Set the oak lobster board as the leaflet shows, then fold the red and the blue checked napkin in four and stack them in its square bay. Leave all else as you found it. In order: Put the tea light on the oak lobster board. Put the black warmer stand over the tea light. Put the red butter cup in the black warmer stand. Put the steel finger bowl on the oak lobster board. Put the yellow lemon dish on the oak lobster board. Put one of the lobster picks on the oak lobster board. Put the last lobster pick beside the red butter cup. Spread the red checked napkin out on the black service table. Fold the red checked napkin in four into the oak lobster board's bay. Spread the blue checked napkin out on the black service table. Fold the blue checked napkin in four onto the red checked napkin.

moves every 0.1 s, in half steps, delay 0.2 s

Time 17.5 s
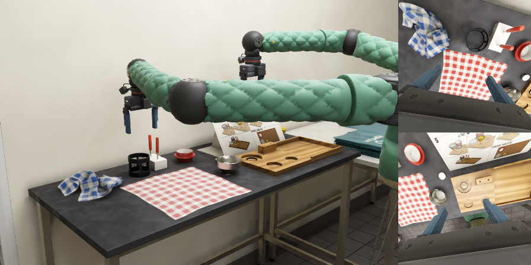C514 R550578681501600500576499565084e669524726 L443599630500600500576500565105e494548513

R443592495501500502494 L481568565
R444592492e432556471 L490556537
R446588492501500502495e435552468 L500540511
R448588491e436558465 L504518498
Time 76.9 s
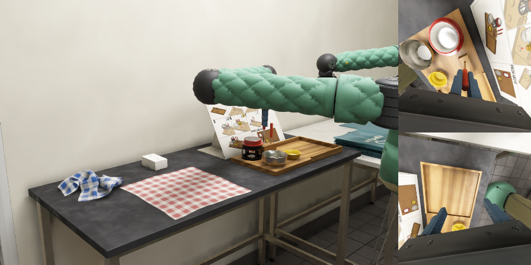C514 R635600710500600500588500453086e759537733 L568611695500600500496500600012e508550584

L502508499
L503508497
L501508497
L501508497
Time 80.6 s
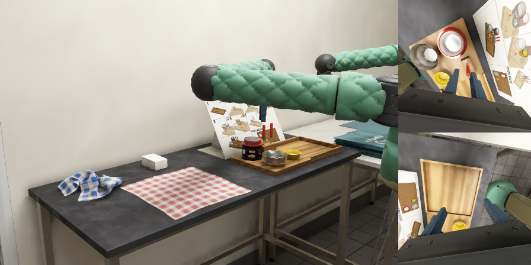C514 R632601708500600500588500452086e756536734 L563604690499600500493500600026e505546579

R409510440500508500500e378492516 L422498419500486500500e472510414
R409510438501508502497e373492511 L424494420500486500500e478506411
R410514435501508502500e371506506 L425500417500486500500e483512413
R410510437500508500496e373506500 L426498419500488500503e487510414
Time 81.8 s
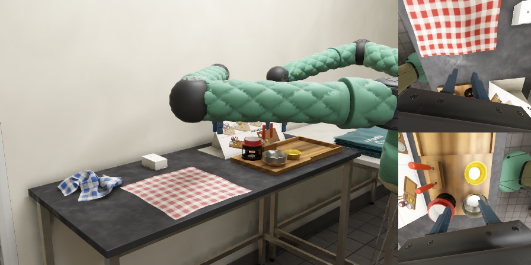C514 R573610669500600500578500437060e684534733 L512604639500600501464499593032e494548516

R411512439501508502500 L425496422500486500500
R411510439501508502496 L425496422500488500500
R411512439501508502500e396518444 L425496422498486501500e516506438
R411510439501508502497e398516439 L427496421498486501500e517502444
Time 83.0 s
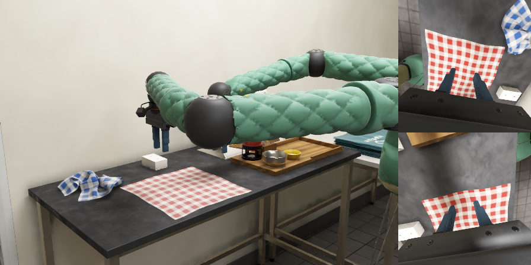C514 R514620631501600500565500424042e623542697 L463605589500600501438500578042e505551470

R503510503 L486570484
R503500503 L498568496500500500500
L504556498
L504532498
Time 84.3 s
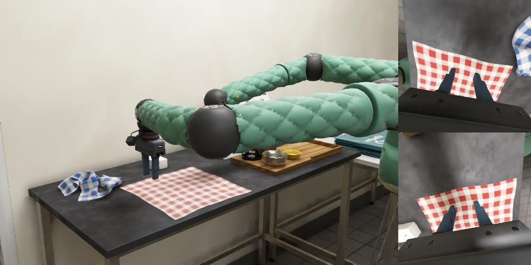C514 R512625630500600500565500424042e620546694 L456626582500600500435500576042e507555466

R504496500
hold
hold
R503518501 L501518502
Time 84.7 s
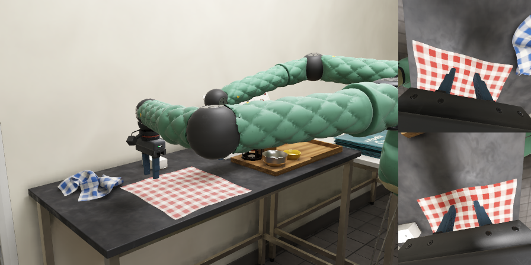C514 R512625631500600500565500424042e620546694 L456625583500600500435500576042e507555466

R503540503 L499540503
R504562505 L499560503e486508528
R502568505 L497568503
R503562503 L497560503
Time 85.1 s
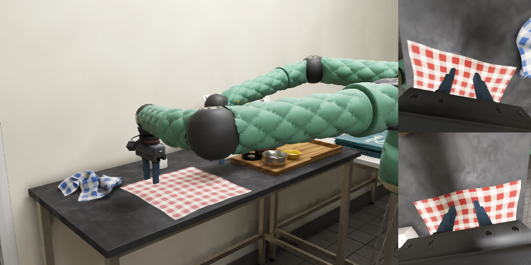C514 R513632631500600500565500424042e620549694 L456632583500600500435500576042e506556467

R503550503 L501550502500502500500
R503532501 L502532499
R504520500 L502518499
R504508500 L504508498
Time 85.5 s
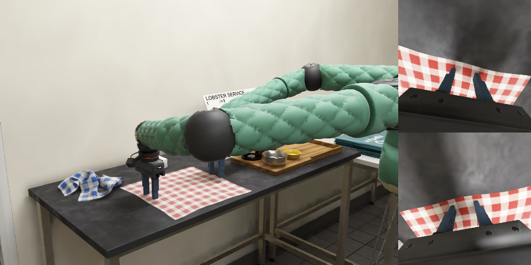C514 R512645632500600500565500424042e620556693 L455645584500600500436500577042e505558470

hold
hold
hold
R500504500500500500490 L503502501500500500490
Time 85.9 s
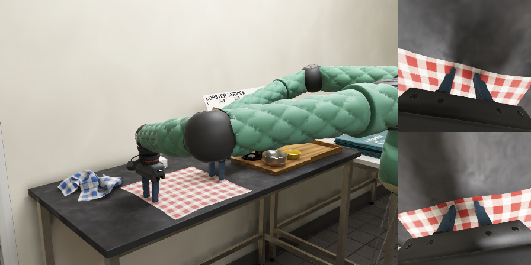C514 R513646632500600500565500424042e619558693 L455646583500600500436500577042e505559471

R500504500500500500490 L503504503500500500490
R500504500500500500490 L505504502500500500490
R502504499500500500490 L505504502500500500490
R501504497500500500490 L505504502500500500490
R501504497498500501490 L505504502500500500490
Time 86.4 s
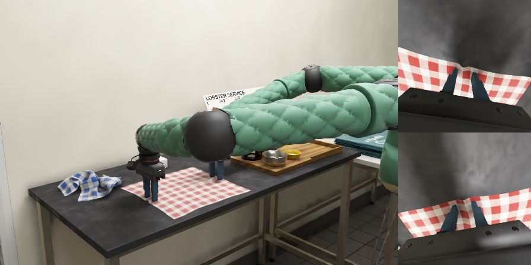C514 R512646632500600500565500424032e619558693 L455646584500600500436500577032e505559471

R501504497498500501490 L505504502500500500490
R502504499500500500490 L505504502502500499490
R501502497500500500494 L507502501502500499494
R501500497500500500494 L507500501500500500494
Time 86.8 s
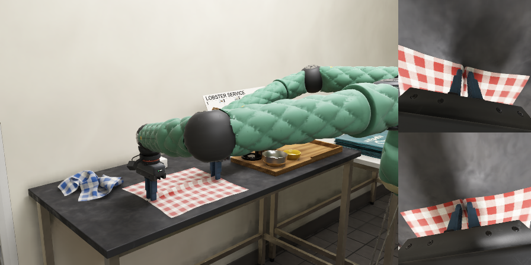C514 R512646631500600500565500424013e619559692 L455646584499600500436500577013e505559472

R501498497 L505498502500500500495
R502496499500500500495 L506496504
R502496499
hold
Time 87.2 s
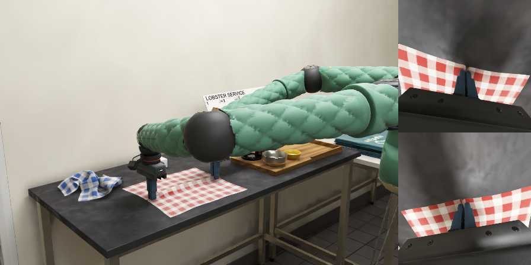C514 R511646631500600500565500424003e618558692 L456646584500600500436500577002e505559471

hold
hold
hold
R503476501 L502476499
R503454501 L502452499
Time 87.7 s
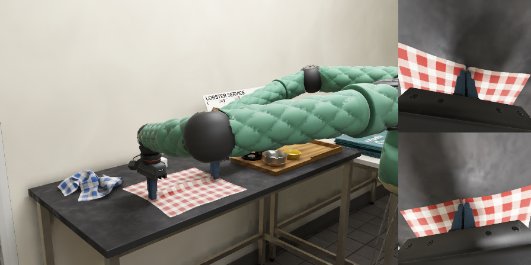C514 R511646631500600500565500424002e618558692 L456646585500600500436500577002e505559471

R503434501 L503434501
R502426504 L501426502
R496414511 L494412507
R493406514498500501500 L492404510e489482520
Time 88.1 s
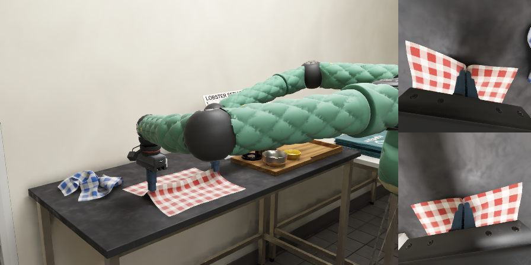C514 R511637631500600500565500424002e619554693 L456637585500600500436500577002e505558470

R492402517 L490402511e488480523
R495402522500498500500 L491400513500498500500e490482526
R502408534 L499408527e484486538
R513418549 L511416543e479486551
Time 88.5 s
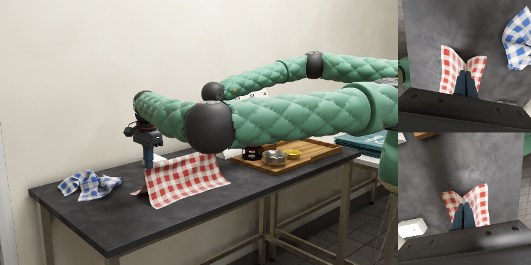C514 R509617634500600499565500424002e621544694 L454617587500600500436500576002e505554470

R530442567 L529442564e476488563
R544468579 L542466578e475490571
R549484583 L549484583e476498572
R547486580 L549486579500500500500e478496569
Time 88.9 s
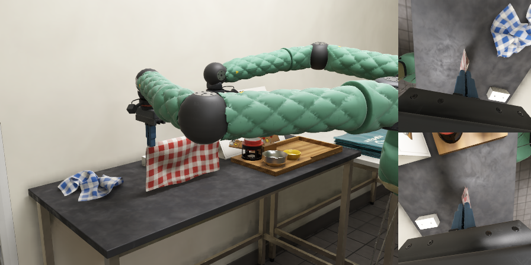C514 R513602646500600500565500424002e627535699 L457602598500600500435500576002e502550477

R541490561500500500500 L541492561
R529494540 L527492540
R515496519 L515496519
hold
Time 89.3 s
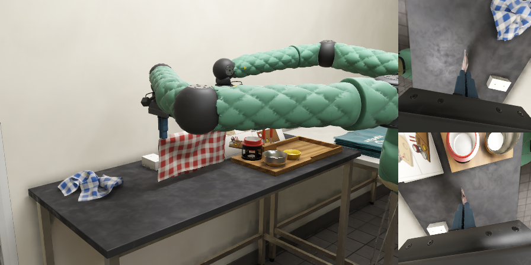C514 R522601662499600499565500424002e639533710 L465600613500600500435500576002e499548489

hold
hold
hold
hold
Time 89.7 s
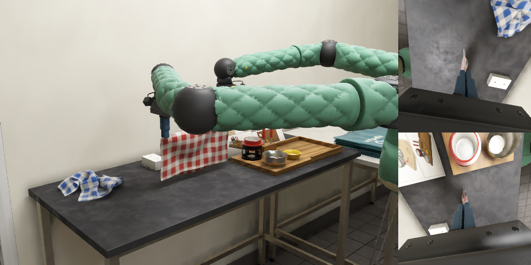C514 R522600663500600500565500424002e641533711 L466601614500600500435500576002e498548491

hold
R504496498
hold
hold
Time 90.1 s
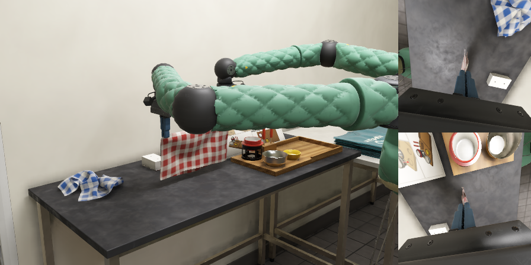C514 R523600663500600500565500424002e641533711 L466600615500600500435500576002e498548491

hold
hold
hold
hold
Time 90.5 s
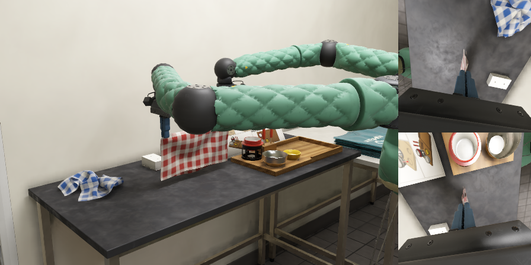C514 R523600663500600500565500424002e641533711 L466600615500600500435500576002e498548491

R511510491503500503500 L511508491503500503500
R520522482508500507500 L520520482507500506500
R525532473510500508500 L525530473509500509500
R530534469511500510500 L529534472511500510500
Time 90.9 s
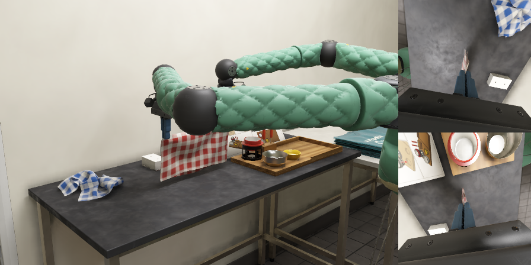C514 R524602662498600501565502424002e641533711 L467602613499600502435498576002e498549490

R533540466514500511500 L531540466514500511500
R533540466515500513500 L533540466517500512500
R536544462518500516500 L536542462518500516500
R539546460521500517500 L539544460521500517500
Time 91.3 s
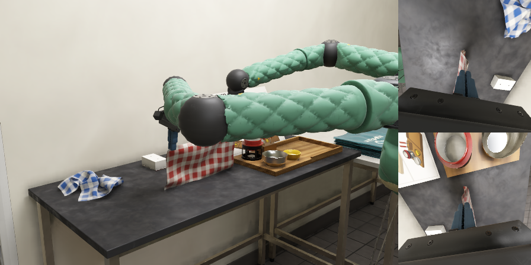C514 R530611655490599511565515425002e643534713 L473611607491599511435486575002e502552478

R538544457522500519500 L540544458522500519500
R538544457519500518500 L538544457522500519500
R538544459519500518500 L538544459521500517500
R541544460521500517500 L538544459521500517500
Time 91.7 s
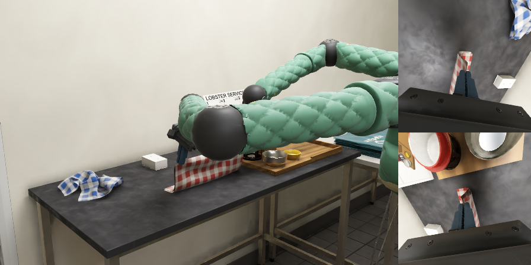C514 R537621646478594526561534429002e642533712 L481621598478594525439466571002e509555462

R538542459521500517500 L537540461521500517500
R536540462521500517500 L536538462519500518500
R531534466518500516500e459514468 L533534466518500516500
R530530469515500513500 L530532469515500513500
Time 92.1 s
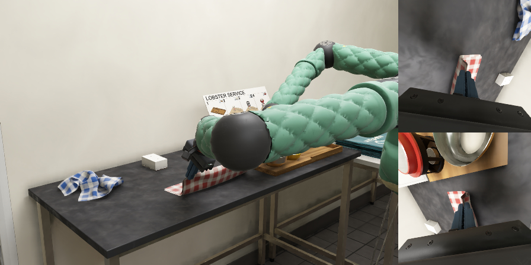C514 R545631638466586539556552435002e637535708 L488631589466586539444449565002e518556447

R526528471514500511500 L529528472514500511500
R527530472515500513500 L527528472515500513500
R524524476514500511500 L524524476514500511500e520502480
R520518480510500508500 L520518480510500508500e514504487
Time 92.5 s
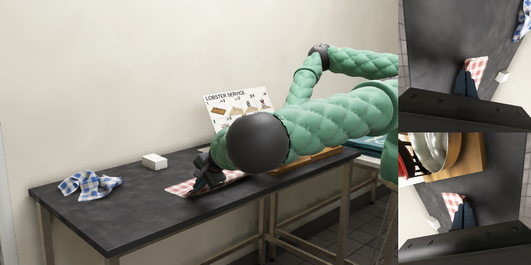C514 R550638631458577548550564442002e630537703 L494638583458577548450436558002e525554438

R512510488 L515508489e506504495
hold
R503498501501500502500 L503496501501500502500
hold
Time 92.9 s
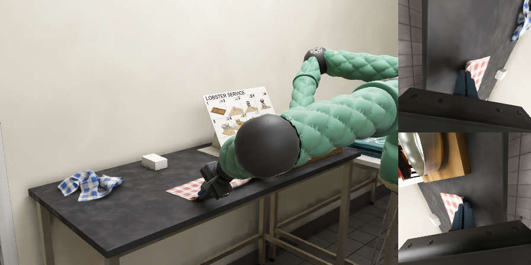C514 R553642627454571553547570446002e625541698 L497642579454572553453430554002e529554434

L502498499
R504496498500500500520 L502498499500500500520
L502496499
hold
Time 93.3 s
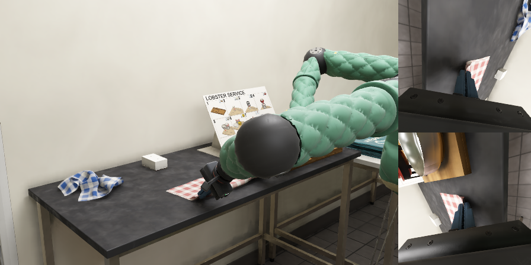C514 R553642628454571553546571446002e625541698 L497642579454571553453430554002e529554434

hold
R504494498 L504494498
R511482491 L513482490
R516470482500500500503 L520470482498502501503
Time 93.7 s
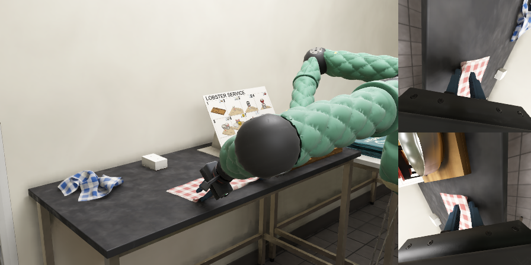C514 R554642627454571553546570446022e625541698 L497642579454571553453430554022e529554434

R505466487498490495500 L523466487495510502500
R487470499497480488504 L518468501491518504504
R469478514495472485500e523466518 L515476513485524507500
R459484521493468484503e525468517 L511482519483528506503
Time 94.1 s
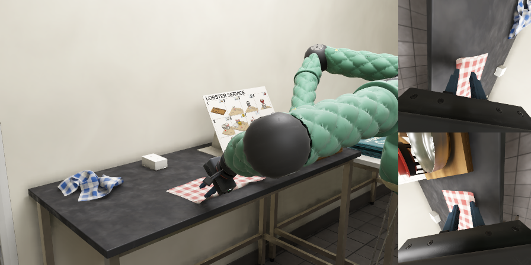C514 R554636625453573550551568448029e625538699 L501636577456572553457431558029e533553430

R453484523492466482500 L509484520483530506500
R457482522492466482504 L509482520483530506504
R458482519493466484500 L510482517482530508500
R457482522493466484504 L511482519482530508504
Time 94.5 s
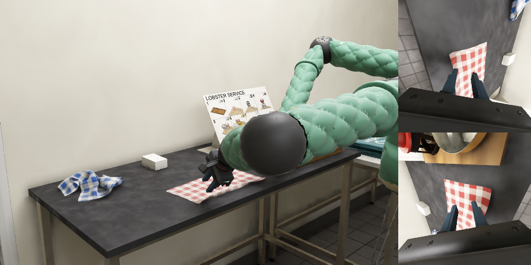C514 R545633629453581535570558459036e631530703 L502633581464577553473437573036e531553431

R459484521493466484500 L509482520483530506500
R461484520494468481503 L509484520483528506504
R460484518494468481500 L511486519484530507500
R463484515493466484504 L513486518484530507503
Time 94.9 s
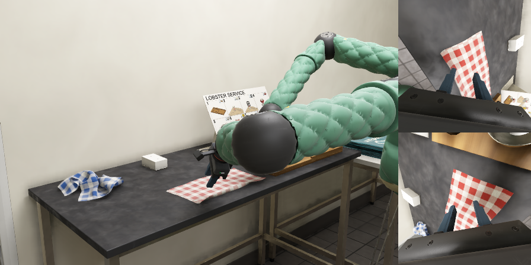C514 R536630634457588520585546477043e636526706 L504630585471582549494447585044e528553435

R466486511493466484500 L515486518481530506500
R469488510493466484504 L516488517481528506504
R468490506494466481500 L517490519483530506500
R467492504494466481500 L519492518483530506500
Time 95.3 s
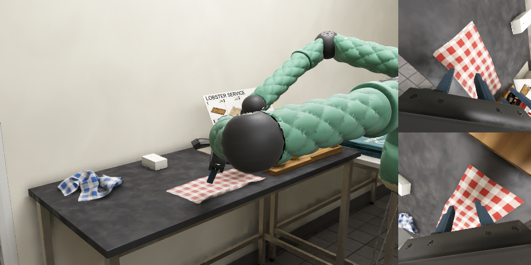C514 R527628637467594506594534497051e637525706 L506628589477587544516459590051e523554440

R464494499493466484500 L522492521484528507500
R463494495493466484505 L528494523482528508505
R465496490494468483500 L532496523482530508500
R467498484494468483503 L534500522483530506503
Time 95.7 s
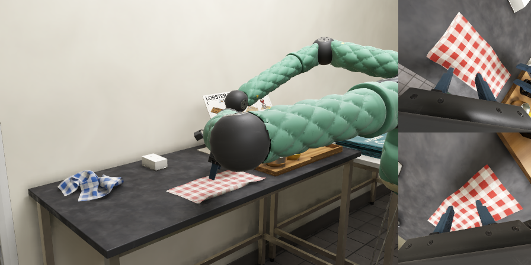C514 R519627637480598494596521520056e633531705 L510627593482591537537472588056e518556447

R470502476494466483500 L536502521483530506500e467506554
R472502473494466481503 L538504520481530506503e466504557
R475504474492466482500 L539502519482530508500
R473504475493466484500 L539504519484528507500
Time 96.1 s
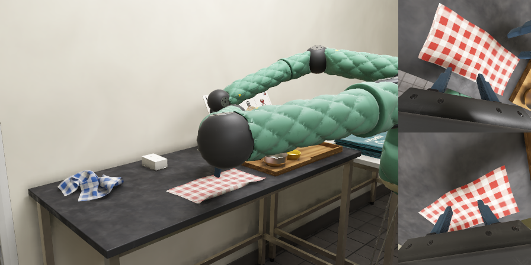C514 R511627634496599486590509542062e625539698 L517627598484595528558485580062e512558457

R477504478495470485500 L535504519485526505500
R482502480496476486500 L532504516486522504500
R491500489497486493500 L519500509491512504500
R498496496499494498503 L510498502496504502503
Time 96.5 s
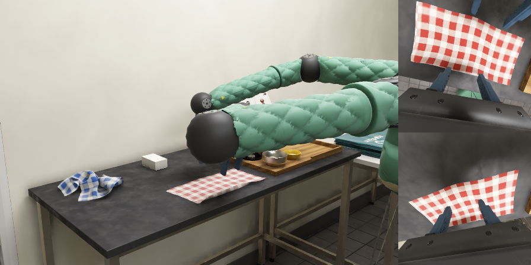C514 R505629629513598482579501562062e615547687 L524629602485597520574497568062e506559468

R504494498501500502500 L504496500
hold
hold
hold
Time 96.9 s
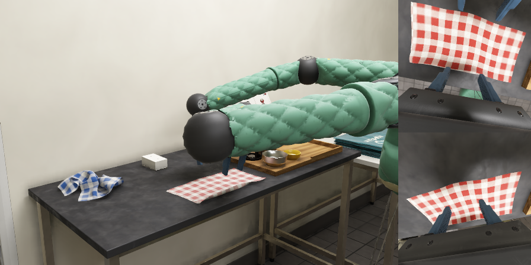C514 R504629628515597482576500565065e612548684 L525629603485597518576500565065e505560472

R503498501
hold
R504506498 L503504501
R505522496500498500500 L503520503
R505540496500496500500 L502540504501498502500
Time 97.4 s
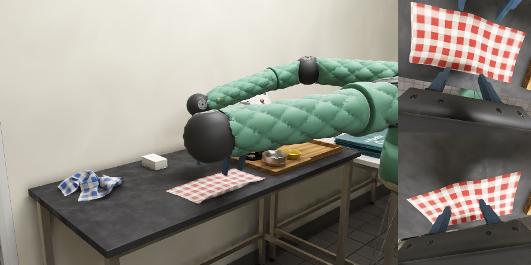C514 R504629628515597482576500565065e612548684 L525629603485597518576500565065e505560472

R505554496502496499500 L501554506501496502500
R506554495e482540475 L499552507500496500500
R506542493500498500500e486534478 L500542504500496500500
R505530496e487528482 L503530501e496506511
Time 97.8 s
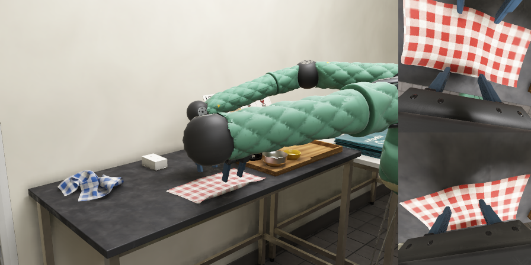C514 R505638627516597483575500567065e611553683 L525638603484597518575500566065e504562474

R505520498 L504520500
R504508500 L503508501501500502497
R504504498
R502502499500498500497 L502500499500500500500
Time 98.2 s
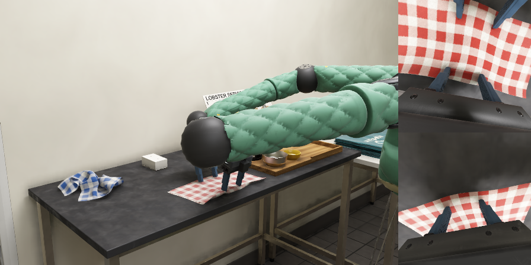C514 R505645626517597483574499567065e610557681 L525645604484597518574500568065e503564476

R502502499500498500496
R502502499500500500509
hold
L503500501
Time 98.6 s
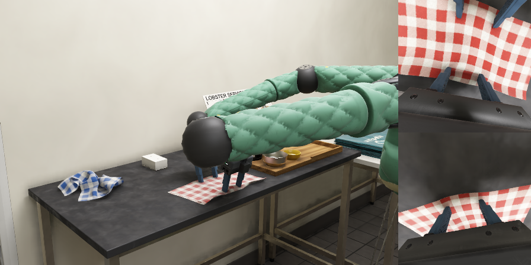C514 R505646626516597483573500568062e610557681 L525646604483597518574500568062e503564476

L503500501500500500503
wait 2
R504502500500500500490 L502500499500500500490
R505502498500500500490 L504502498500500500490
R505502498500500500490 L504502498500500500490
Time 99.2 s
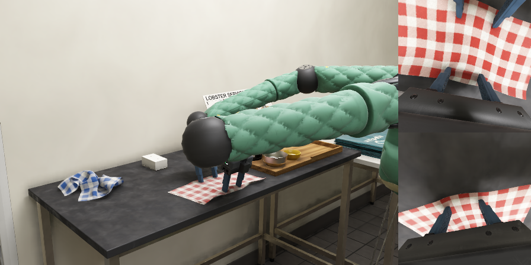C514 R505646626516597483574500568064e610557681 L525646604483597518574500568062e503564476

R505502498500500500490 L505502498500500500490
R505502498500500500490 L505502498500500500490
R505502498500500500490 L505502498500500500490
R505502498500500500490 L505502498500500500490
